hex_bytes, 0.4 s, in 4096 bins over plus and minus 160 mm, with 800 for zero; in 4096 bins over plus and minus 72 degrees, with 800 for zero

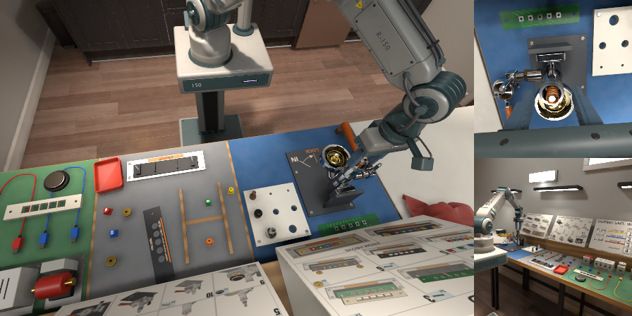R 349 491 285, -1 100 0, -98 0 -21, 50. Base. Camera 707, 5 87 50, 100 -6 0

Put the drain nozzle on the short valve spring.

916AA472B8008008008CA800800800
